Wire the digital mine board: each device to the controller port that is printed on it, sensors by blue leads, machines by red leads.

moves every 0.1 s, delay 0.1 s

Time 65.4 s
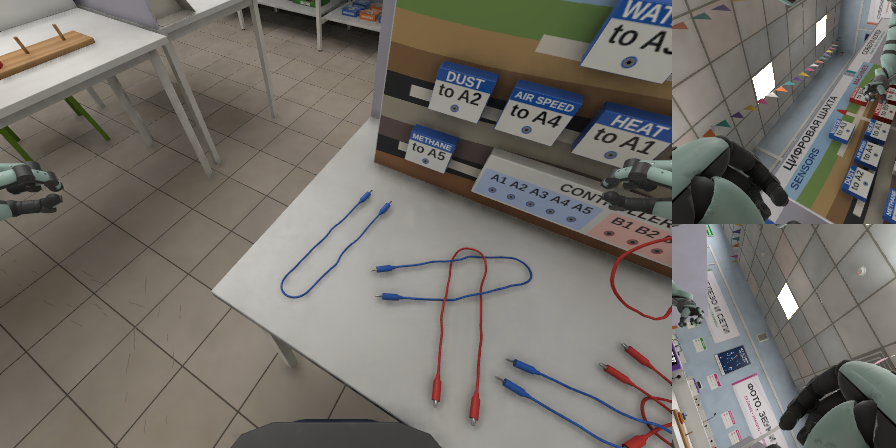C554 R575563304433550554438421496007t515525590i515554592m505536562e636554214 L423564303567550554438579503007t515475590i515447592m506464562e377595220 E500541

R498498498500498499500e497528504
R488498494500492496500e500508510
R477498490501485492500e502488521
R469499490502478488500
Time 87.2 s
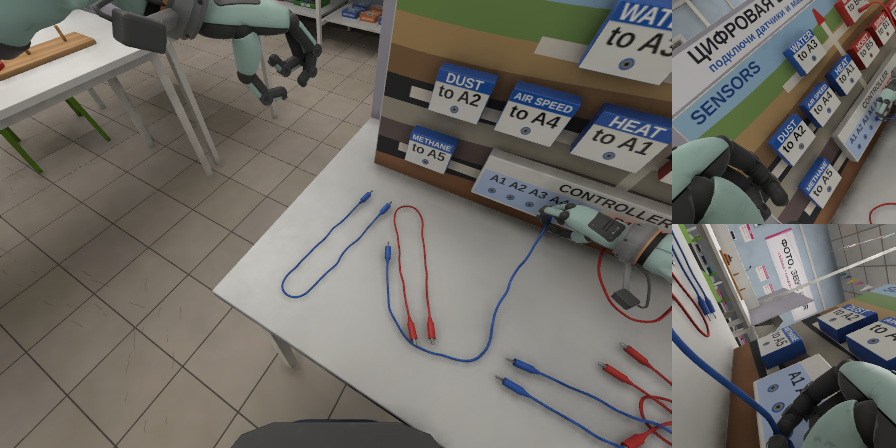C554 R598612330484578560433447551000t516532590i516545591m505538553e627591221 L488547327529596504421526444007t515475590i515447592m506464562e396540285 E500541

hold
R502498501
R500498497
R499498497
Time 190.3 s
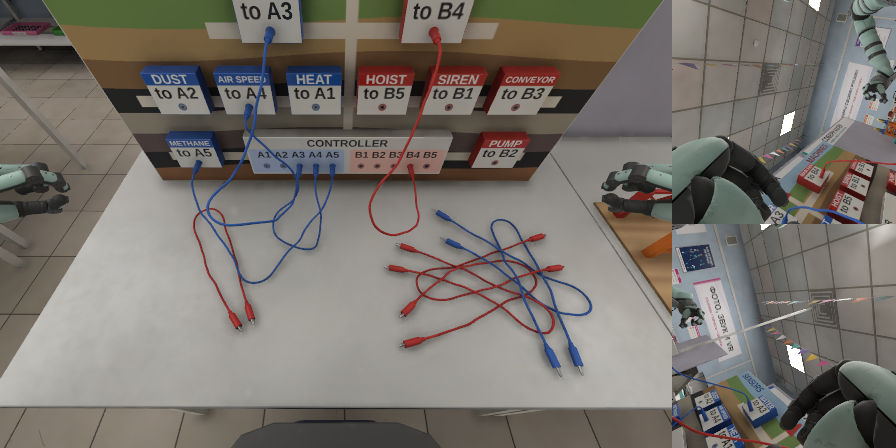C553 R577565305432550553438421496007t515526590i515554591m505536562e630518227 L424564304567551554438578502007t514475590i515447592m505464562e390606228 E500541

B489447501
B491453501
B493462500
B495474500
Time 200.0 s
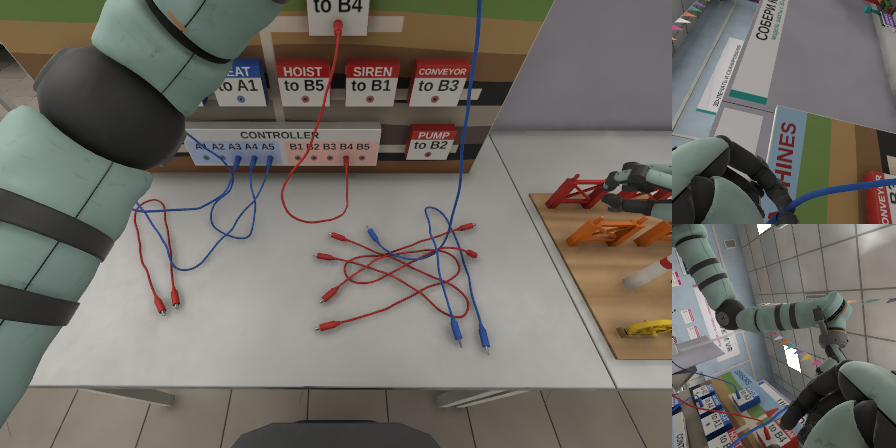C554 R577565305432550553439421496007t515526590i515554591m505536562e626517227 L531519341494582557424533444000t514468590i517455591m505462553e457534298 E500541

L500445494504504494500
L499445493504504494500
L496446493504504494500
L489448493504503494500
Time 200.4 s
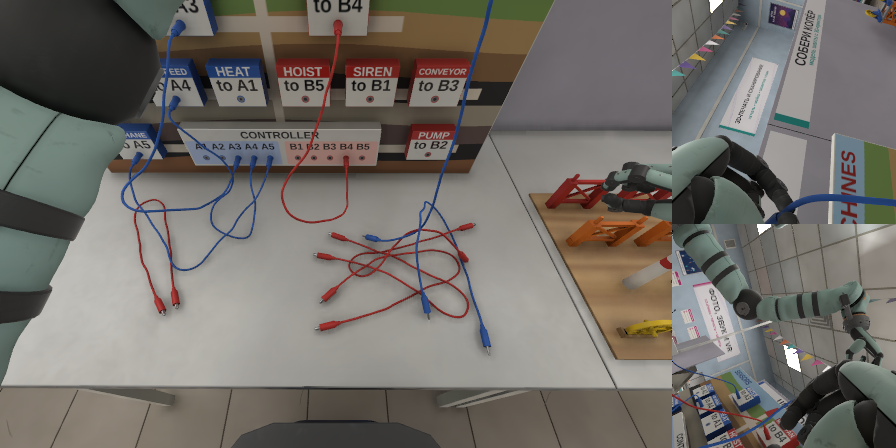C554 R577565305432550553439421496007t515526590i515554591m505536562e626517227 L532492339506578562424544452000t514468590i517455591m505462553e460517292 E500541

L472460495503502496500
L456475496502502497500
L447487498
L445495499
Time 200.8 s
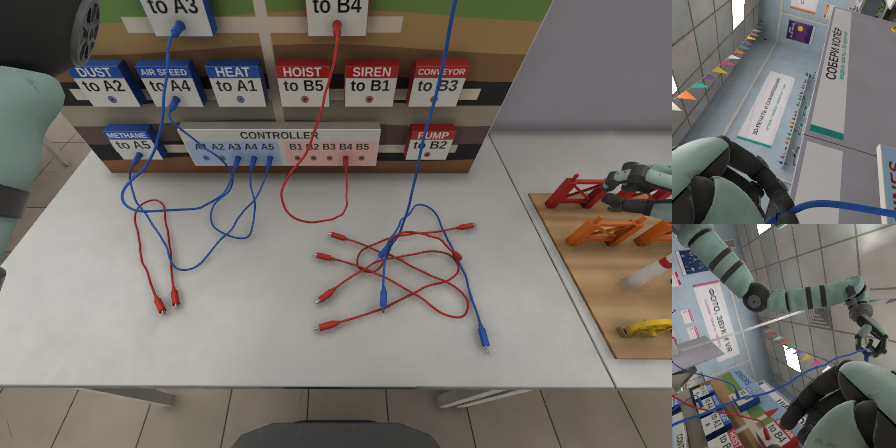C554 R577565305432550553439421496007t515526590i515554591m505536562e626517227 L521477337512575565425550456000t514468590i517455591m505462553e454513291 E500541

L451498498
L459498498
L468498498
L476499498
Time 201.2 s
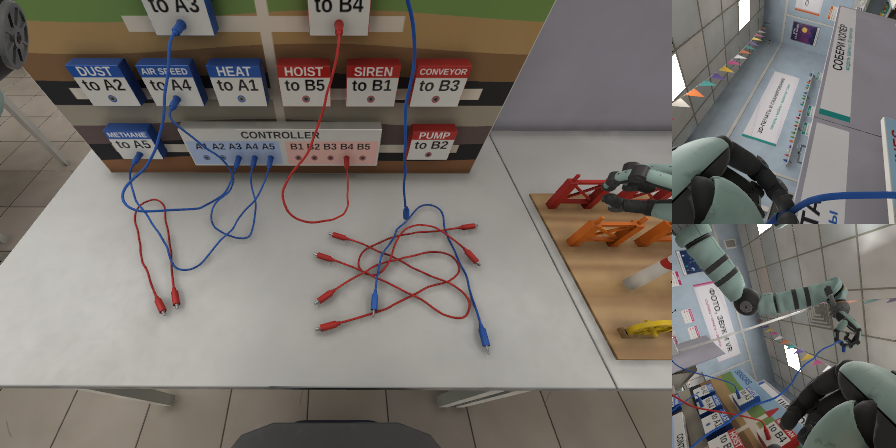C554 R577565305432550553439421496007t515526590i515554591m505536562e627517227 L499476337513575565425551457000t514468590i517455591m505462553e438517294 E500541

L486498498t502492497i501507496
L495499499t501495498i500505497
hold
Lt501495498i499505497
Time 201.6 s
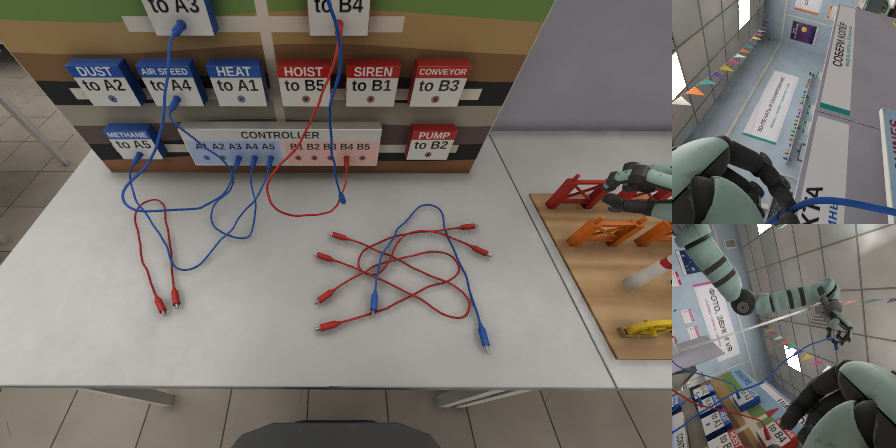C554 R577565305432550553439421496007t515526590i515554591m505536562e627517227 L494476337513575565425550457000t514468590i518455592m505462553e435517294 E500541

hold
B500502500
B500510500
B500523500
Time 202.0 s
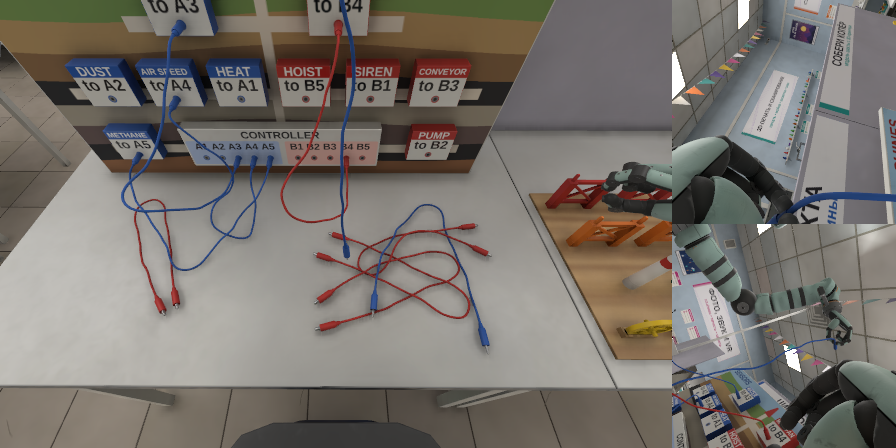C554 R577565305432550553439421496007t515526590i515554591m505536562e626517227 L494476337513575565425550456000t513468590i516455592m505462553e435517294 E500541

B501536500
B501547500
B501555500
B501559501
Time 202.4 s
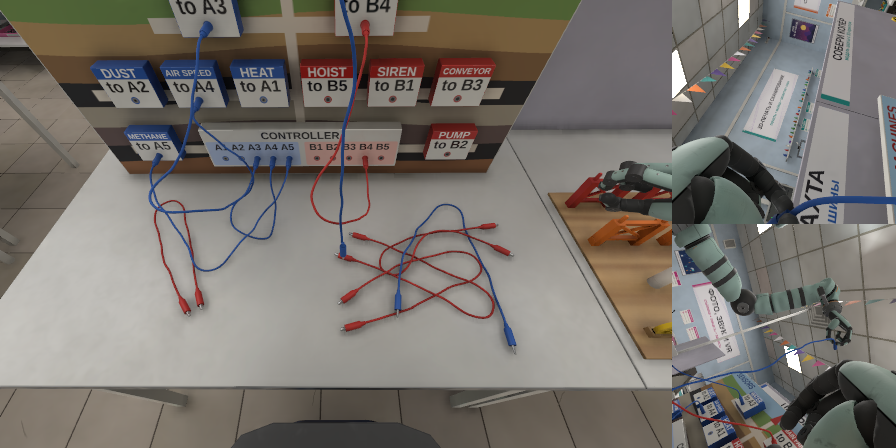C554 R575565305432550553439421496007t515526590i515554591m505536562e625517227 L493476337512575565425550456000t513468590i516455592m505462553e432517294 E500541

B501560501
B501558500
B501553500
B500545500
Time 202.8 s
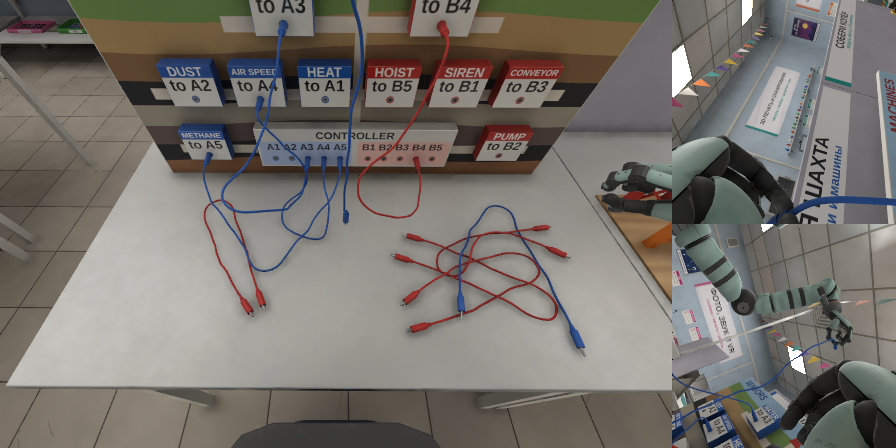C554 R577565305432550553438421496007t515526590i515554591m505536562e624517227 L495476337513575565425550456000t513468590i516455592m505462553e433517294 E500541

B500534501
B500522501
hold
hold
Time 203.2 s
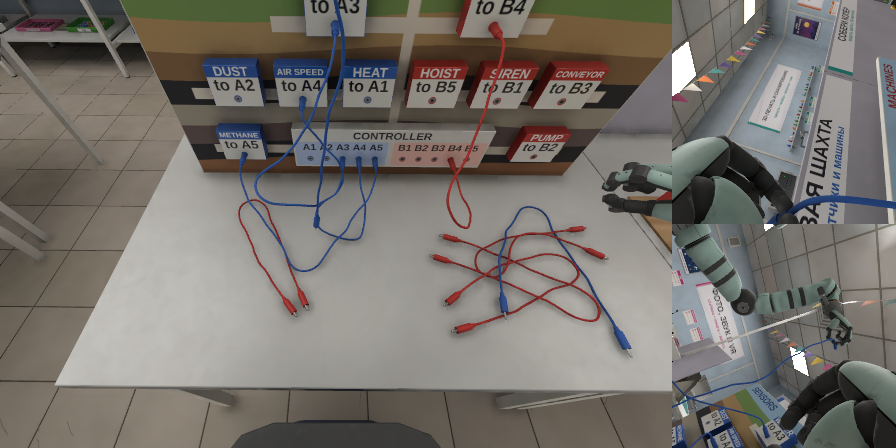C554 R578564305432551553438422496007t515526590i515554591m505536562e629517227 L495476337513575565425551456000t513468590i516455592m505462553e438517294 E500541

hold
hold
hold
hold
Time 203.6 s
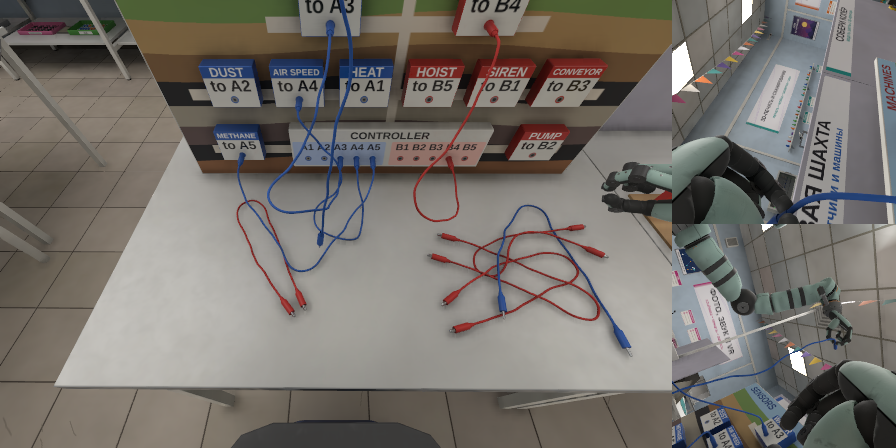C554 R577565305432550553439421496007t515526590i515554591m505536562e625517227 L495476337512575565425550456000t513468590i516455592m505462553e434517294 E500541

hold
hold
hold
hold
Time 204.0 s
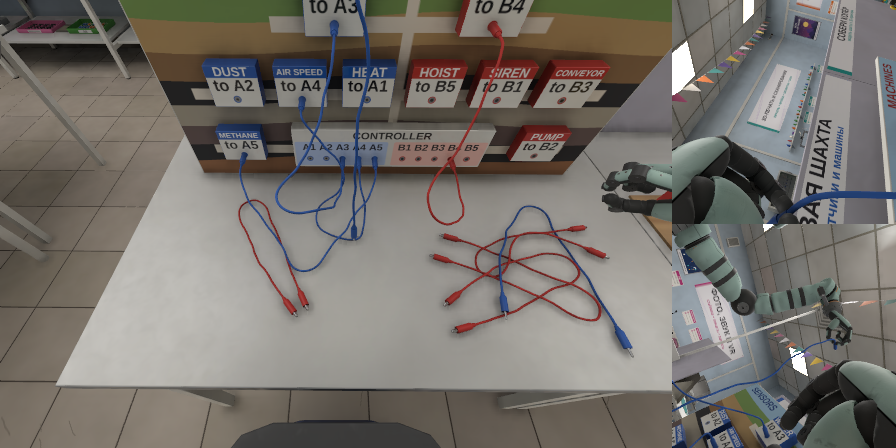C554 R577565305432550553439421496007t515526590i515554591m505536562e627517227 L494476337513575565425550456000t513468590i516455592m505462553e435517294 E500541

hold
hold
hold
hold
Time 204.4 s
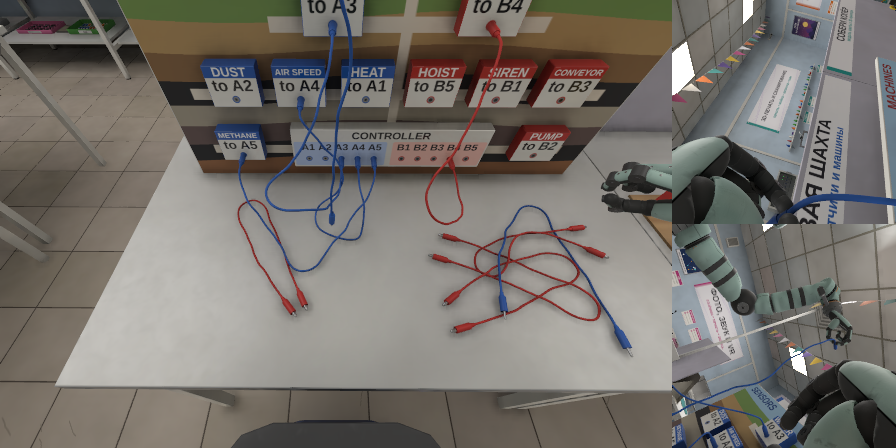C554 R577565305432550553439421496007t515526590i515554591m505536562e627517227 L494476337513575565425550456000t513468590i516455592m505462553e435517294 E500541

hold
hold
hold
hold
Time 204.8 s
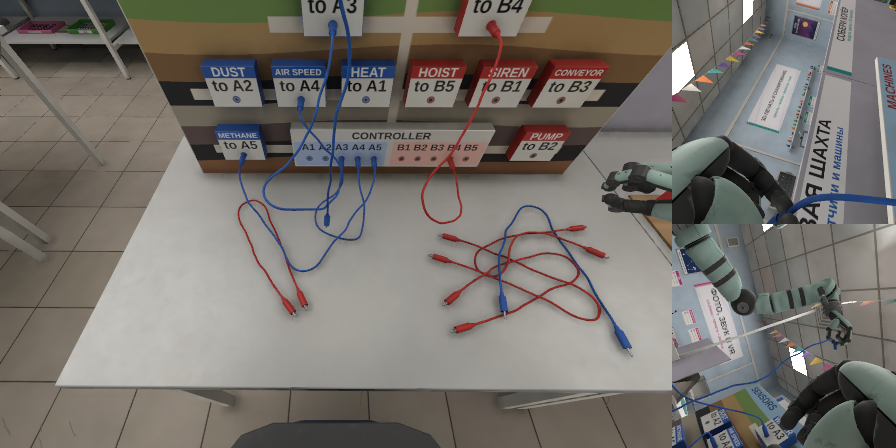C554 R577565305432550553439421496007t515526590i515554591m505536562e626517227 L494476337513575565425550456000t513468590i516455592m505462553e435517294 E500541

hold
hold
hold
hold
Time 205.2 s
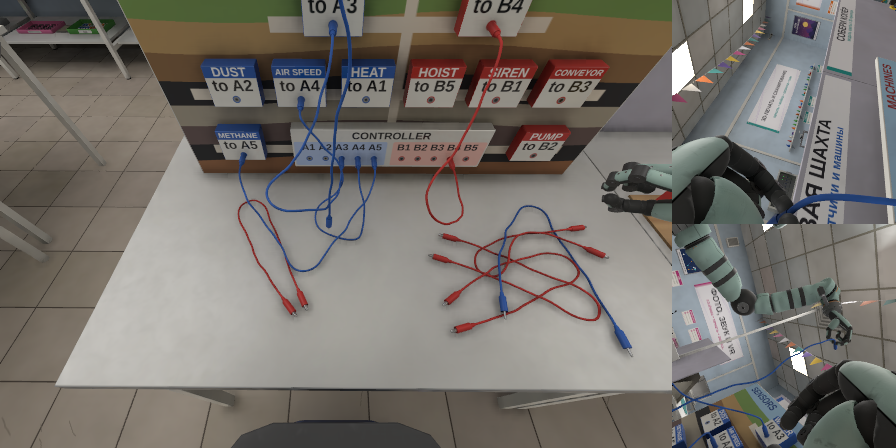C554 R577565305432550553439421496007t515526590i515554591m505536562e626517227 L494476337513575565425550456000t513468590i516455592m505462553e435517294 E500541

hold
hold
hold
hold
